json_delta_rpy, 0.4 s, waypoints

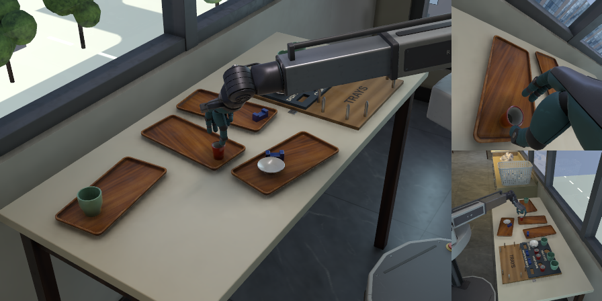R 410 670 902, 0 0 -100, 99 -14 0, 52, tips 15 14 122, 24 81 123, 7 82 123, -9 31 78, -18 32 70. Base. Camera -766 1338 1755, 72 -42 -56, -52 -86 -2

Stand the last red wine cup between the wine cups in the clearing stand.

{"arm": {"position": {"x": 0.3, "y": -0.8, "z": -14.6}, "rotation": {"roll": 0.0, "pitch": -0.1, "yaw": 0.5}, "grip": 0.51, "thumb": {"thumb_x": 0.0, "thumb_y": 2.5, "thumb_z": 0.0}, "index": {"index_x": 0.0, "index_y": -5.0, "index_z": 0.0}, "middle": {"middle_x": 0.0, "middle_y": -3.5, "middle_z": 0.0}, "ring": {"ring_x": 0.0, "ring_y": -0.4, "ring_z": -1.0}, "little": {"little_x": 0.3, "little_y": 0.3, "little_z": 0.6}}, "base": {"forward": 0.1, "left": -0.2, "turn_left": 0.0}}
